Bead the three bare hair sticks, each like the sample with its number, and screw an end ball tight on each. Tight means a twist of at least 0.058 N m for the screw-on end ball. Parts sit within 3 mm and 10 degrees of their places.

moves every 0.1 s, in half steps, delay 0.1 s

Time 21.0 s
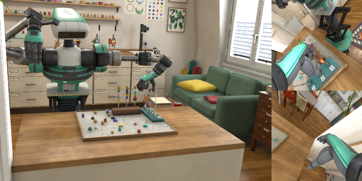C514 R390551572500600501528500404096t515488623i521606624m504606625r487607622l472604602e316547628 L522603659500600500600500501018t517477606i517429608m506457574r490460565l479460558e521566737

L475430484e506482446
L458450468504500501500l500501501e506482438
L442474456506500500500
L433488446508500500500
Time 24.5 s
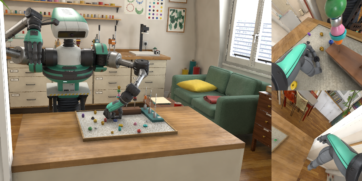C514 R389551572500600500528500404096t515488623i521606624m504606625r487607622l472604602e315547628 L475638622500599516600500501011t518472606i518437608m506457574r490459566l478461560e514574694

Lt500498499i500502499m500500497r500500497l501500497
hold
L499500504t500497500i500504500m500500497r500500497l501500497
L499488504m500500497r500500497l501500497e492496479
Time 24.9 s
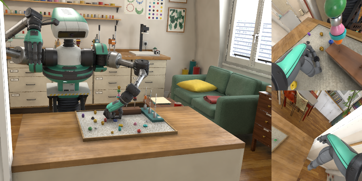C514 R389551572500600501528500404096t515488623i521606624m504606625r487607622l472604602e315547628 L475638622500599516600500501010t518471605i518437607m506457571r490460564l479461557e514574694

L503468503500498500500e494488485
L509444504500492500500i501504498m500500497r500500497l500500498e498482492
L524422504500482500500t500499499i501503498l500499499e504476505
L543410507501470502500m500499498r500499498e510474520
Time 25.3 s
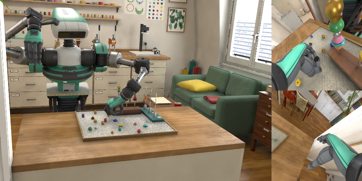C514 R390551572500600501528500404096t515488623i521606624m504606625r487607622l472604602e316547628 L477630622499599516600500505009t518471607i518437608m506457568r490460561l479461554e515571695

L568402506501454502500m500499500l500499500
L586398505500440500500i500503499r500499500
L597402506502432499500
L602408507500430500500
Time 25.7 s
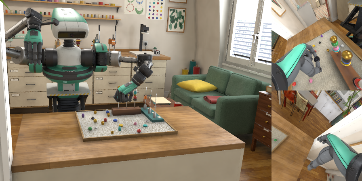C514 R390551572500600501528501404096t515488623i521606624m504606625r487607622l472604602e316547628 L491610623493599515593500538010t518471606i518437608m506456567r490459560l479460554e519566706

L602424507500428500500
L600444508500428500500t500498499i501504499
L600468508502430499500
L602486507500430500500t500497498i501505498m500500499r499499499l500500499
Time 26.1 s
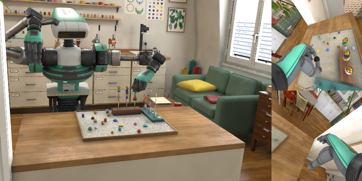C514 R390551572500600501528500404096t515488623i521606624m504606625r487607622l472604602e316547628 L511596624486598510563501578009t518471606i518437608m506456567r490459560l479460554e521563718

L595498507499434498500i500504498
L583502506499440498500i500505498
L564504505499454498500m500500499r500500499l500499499
L541506505499468498500t499498499i501505498m500500498r500500498
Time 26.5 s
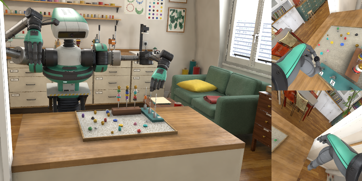C514 R390551572500600501528500404096t515488623i521606624m504606625r487607622l472604602e316547628 L530595624483598504523500597009t518470606i518437608m506456566r490458559l478460553e521564727

L522508504499482498500
L507506502t499500500i501503499m500500501r501500500l501500500
L501504502r500500502l501501501
Lm500500502l501501502
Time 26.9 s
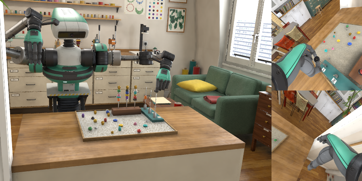C514 R390551572500600501528500404096t515488623i521606624m504606625r487607622l472604602e316547628 L534596624483598502512500599009t518471607i518437608m506456565r490458558l478459553e521564729

Lt500499499m500500502r500501502
hold
hold
hold
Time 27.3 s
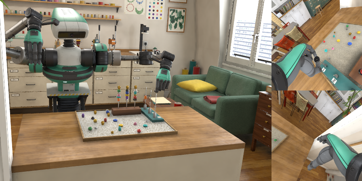C514 R390551572500600501528500404096t515488623i521606624m504606625r487607622l472604602e316547628 L534596624483599502512500599010t518471607i518437608m506456568r490459560l479460554e521564729

hold
L497502503
hold
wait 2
L498502501e502494470
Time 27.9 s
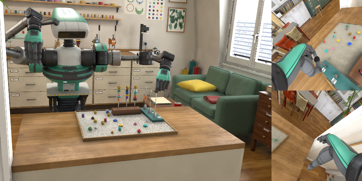C514 R390551572500600501528500404096t515488623i521606624m504606625r487607622l472604602e316547628 L534596624483599502512500599010t518471607i518437608m506456568r490459560l479460554e521564729

L499506498e500494471
L500512500e501496473
L499520502
L499526502
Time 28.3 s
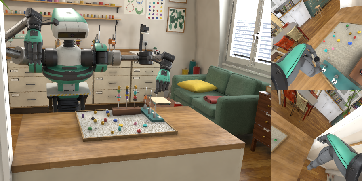C514 R390551572500600501528501404096t515488623i521606624m504606625r487607622l472604602e316547628 L534598624483599502512500599010t518471607i518437608m506456568r490459560l479460554e521564728

L499532504
L497542505
L497550503
L499554502
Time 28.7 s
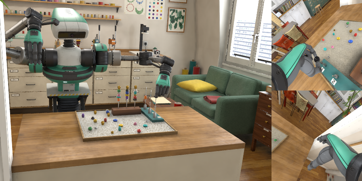C514 R390551572500600501528500404096t515488623i521606624m504606625r487607622l472604602e316547628 L534605624483599502512500599010t518471607i518437608m506456568r490459560l479460554e521565729

L499552502
L499540504
L497528503i500502499
L497516503i500501500
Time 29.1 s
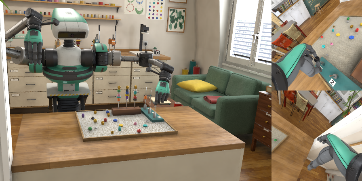C514 R390551572500600501528500404096t515488623i521606624m504606625r487607622l472604602e316547628 L534614623483599502512500599010t518471607i518437608m506456568r490459560l479460554e521566729

L497510503t500501500i500499500
Lt500502500i500499500
Lt500503500i500498500
Lt500503500i500497500
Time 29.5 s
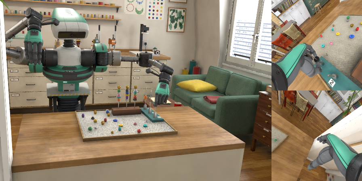C514 R390551572500600501528500404096t515488623i521606624m504606625r487607622l472604602e316547628 L534615623483599502512501599012t518472607i518436608m506456568r490459560l479460554e521567730

Lt500503500i500496500m500500501r500500501
Lt499501500m500501503r500500502l500500502
L499494504i499498499m500501505r500501504l500502503
L499482502
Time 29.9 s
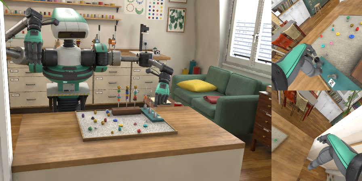C514 R390551572500600501528500404096t515488623i521606624m504606625r487607622l472604602e316547628 L534615623483599502512500599016t518475607i518432608m506456570r490459562l479460555e521567730

L499460502m500500503r500501503l500501503
L499434502
L498418499500496500500
L494420493500490500500m500500501r500500501
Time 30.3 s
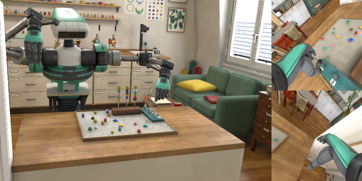C514 R390551572500600501528501404096t515488623i521606624m504606625r487607622l472604602e316547628 L534606624483599501512501599016t517475607i517431608m506457574r490460565l478461559e521566730

L486438481500476500500
L478464467500458500500e503482464
L470486450502442499500
L463494440500430500500
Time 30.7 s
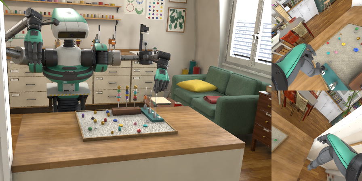C514 R390551572500600501528500404096t515488623i521606624m504606625r487607622l472604602e316547628 L531595618483599498490500600016t517475607i517431608m506457574r490460566l478461559e521563728

L459504434500422500500
L457512433500420500500
L457530433500420500500
L456554431500418500500e475484378
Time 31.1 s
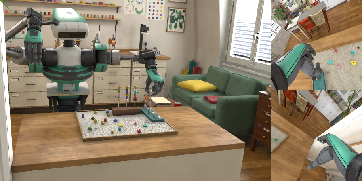C514 R390551572500600500528500404096t515488623i521606624m504606625r487607622l472604602e316547628 L524595604486598490441499581016t517475607i517431608m506457574r490460566l479461559e521560719

L458582431499418498500
L458602431501418498500
L460612436501422498500
L461608442501428498500
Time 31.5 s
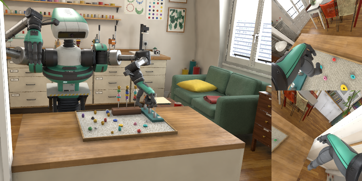C514 R390551572500600500528500404096t515488623i521606624m504606625r487607622l472604602e316547628 L516611589493598484407499536016t517475607i517431608m506457574r490460566l479461559e515559697

L467588455499442498500e415538378
L476562471500460500500
L486534487500476500500
L493518498
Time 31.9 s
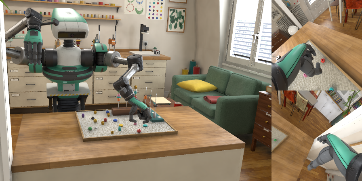C514 R389551572500600501528500404096t515488623i521606624m504606625r487607622l472604602e316547628 L511627580499599483400500501016t517475607i517431608m506457574r490460566l479461559e503564676

L499508502
hold
hold
hold
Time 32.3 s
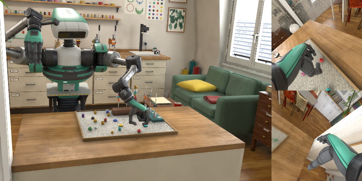C514 R390551572500600501528500404096t515488623i521606624m504606625r487607622l472604602e316547628 L511628580500599483400500499016t517475607i517431608m506457574r490460566l479461559e500566674

L499514498
L499526490
L500536492499500498500
L499534498t500497499i500503500
L499530504t500495499i500505500
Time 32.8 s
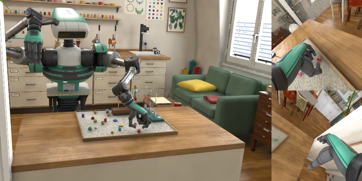C514 R390551572500600501528500404096t515488623i521606624m504606625r487607622l472604602e316547628 L511632577500599483400500499016t517475607i517431608m506457574r490460566l479461559e498568672

L499518504498500501500i501505500
L499510504i501505500
Li500505500
Lt500499500i500505500
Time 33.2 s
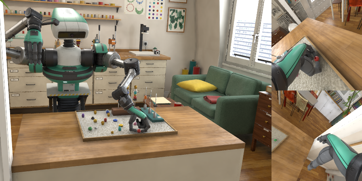C514 R390551572500600501528500404096t515488623i521606624m504606625r487607622l472604602e316547628 L511637577500598483400500499009t517470606i518436608m506457574r490460566l479461559e498570671

Lt500502500i500501500
Lt500499499i500502498m500500499r500499499
Lt501498499m500500497r500500497l501500497
Lt501496499i501503499
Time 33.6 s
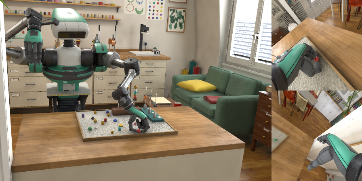C514 R390551572500600501528500404096t515488623i521606624m504606625r487607622l472604602e316547628 L511637577500598482400500499008t517471606i518439608m506457574r490460566l479461559e498570671

L499496504m500500497r500500497
L500488506i501504499m500500497r500500497l501499497
L500472508t500497499m500500497
L503454510m500500497r500500497
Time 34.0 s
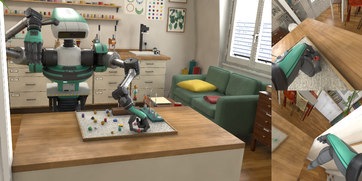C514 R390551572500600501528501404096t515488623i521606624m504606625r487607622l472604602e316547628 L511636577500598483400500499006t518469606i518439608m507457570r491460562l479461556e498570672

L505434519m500500497l500499498e500472500
L513418534500502500500
L525410553500504500500m500500497r499499498
L532408570500506500500
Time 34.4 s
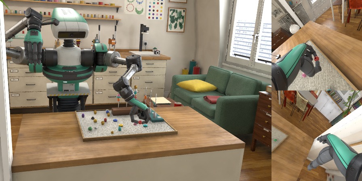C514 R390551572500600501528501404096t515488623i521606624m504606625r487607622l472604602e316547628 L512624580500598482400500499006t518468606i518439608m507457567r491460559l479460553e502564676

L539408581500506500500
L540410586502506499500
L541420588502506501500m500499500r500499499l500499499e534478570
L541434590502508501500e528482573
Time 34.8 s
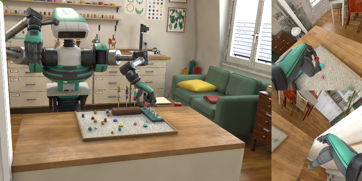C514 R390551572500600501528501404096t515488623i521606624m504606625r487607622l472604602e316547628 L519605595500598482400501503005t518468606i518439608m507457565r490459558l479459553e513557692

L541454588501508502500e525496570
L543470588500506500500
L538496585502506499500
L534494570
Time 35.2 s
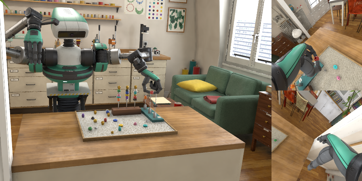C514 R389551572500600501528501404096t515488623i521606624m504606625r487607622l472604602e316547628 L528595612499598482400500508006t518468606i518439608m507456565r490458557l479459552e519556710

L525500553502504501500
L516504537
L508506523500502500500
L503508510
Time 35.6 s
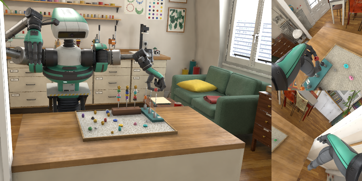C514 R390551572500600501528500404096t515488623i521606624m504606625r487607622l472604602e316547628 L533595623498598483401500511006t518468606i518439608m507456565r490458557l479458552e521559722

hold
hold
hold
hold
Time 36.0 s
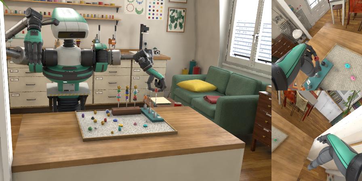C514 R390551572500600501528501404096t515488623i521606624m504606625r487607622l472604602e316547628 L534596624498598482401500511006t518468606i518439608m507456565r490458557l479458552e521560724

L497502505
L497506505
L499514504
L499520502
L499526502
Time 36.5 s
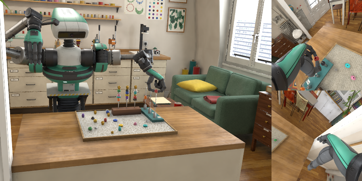C514 R390551572500600501528500404096t515488623i521606624m504606625r487607622l472604602e316547628 L534597624498598482401500511006t518468606i518439608m507456565r490458557l479458552e521560724

L499530504
L499538504
L497546503
L497550503
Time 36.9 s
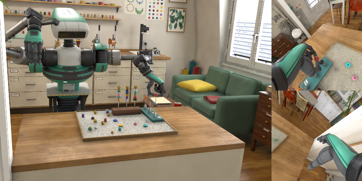C514 R390551572500600501528500404096t515488623i521606624m504606625r487607622l472604602e316547628 L534604624498598482401500511006t518468606i518439608m507456565r490458557l479458552e521562724

L499548502
L499536504
L499526504500500500500t499499499
L497514503t500499500i500501500
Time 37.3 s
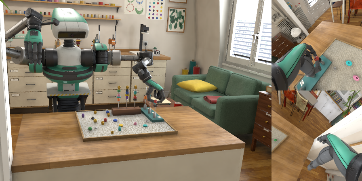C514 R390551572500600501528501404096t515488623i521606624m504606625r487607622l472604602e316547628 L534612624498598482401500511006t518468606i518438608m507456565r490458557l479458552e521564724

L499508502t500501500i500499500
L499504502t500502500i500499500
Lt500503500i500498499
Lt500503500
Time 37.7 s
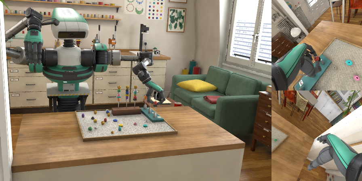C514 R390551572500600501528500404096t515488623i521606624m504606625r487607622l472604602e316547628 L534614624498598483401500511008t518469606i518437608m507456565r490458557l479458552e521564724

Li500497500
hold
Lm500501504r500500502l500501502
L499496504t500501500m500500506r500500504l500501503
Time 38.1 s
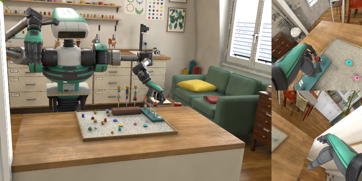C514 R390551572500600501528500404096t515488623i521606624m504606625r487607622l472604602e316547628 L534614624498598483401500511012t518472606i518434608m507456565r490458557l479459552e521564724

L499488504i499500499m500501507r500501503l500501503
L499472502m500500505r500503504l501503503
L499454502m500500504r500502504l501502503
L496436499l501501503e498480471
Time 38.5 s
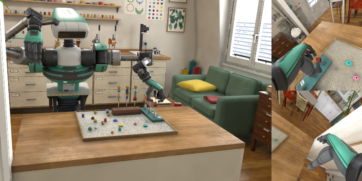C514 R390551572500600501528501404096t515488623i521606624m504606625r487607622l472604602e316547628 L534610624498598483401500511012t518473606i517434607m507457572r490460562l479461556e521564724

L490426492502502499500l500500502e498470461
L476428480502504499500t500499500i500501500r500499502l500499502
L462442469504506499500t500496499i501503499m500500498r500499499l500499500
L448462454504506501500t500499500i500501500m499500500r500499501l500500501
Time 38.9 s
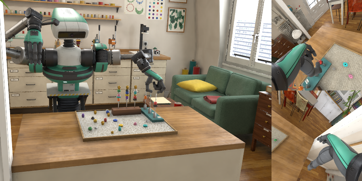C514 R390551572500600501528500404096t515488623i521606624m504606625r487607622l472604602e316547628 L531596622498599483401500513012t518472606i517434607m507456574r490460565l479461559e521559722

L437480445506508500500t500497499i500502499m500500499r500500499l500500499
L432494440506508498500t500501501i500500501m500500501r500500501l500500501
L429500439506510498500i500500501m500500501r500500501
L429506439506510498500e465480402
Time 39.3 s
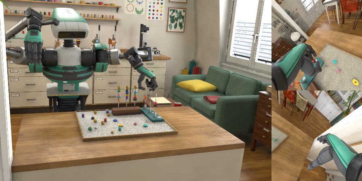C514 R390551572500600500528500404096t515488623i521606624m504606625r487607622l472604602e316547628 L518592610498599488402500518009t518470606i518435607m506456573r490460565l479461559e518555708

L429514439506510498500
L429530439506510498500
L429550439506510498500
L429568439506510498500
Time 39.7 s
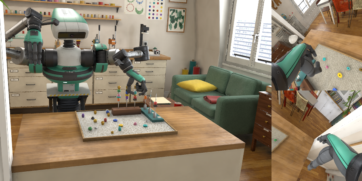C514 R390551572500600501528500404096t515488623i521606624m504606625r487607622l472604602e316548628 L504596597498600493403500525010t518471606i518435608m506457574r490460566l479461559e512552692

L429584439504510499500
L429592439504508499500e432534411
L430596441504508499500e425538415
L435588445503510497500
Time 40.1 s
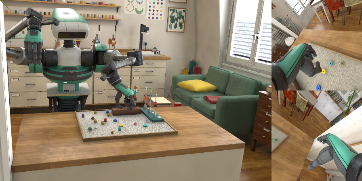C514 R390551572500600500528500404096t515488623i521606624m504606625r487607622l472604602e316548628 L490613584498600497405499531010t518471606i518435608m506457574r490460566l479461559e502557677

L444580453503508497500
L457560464502506499500
L471540479500504500500
L487520491
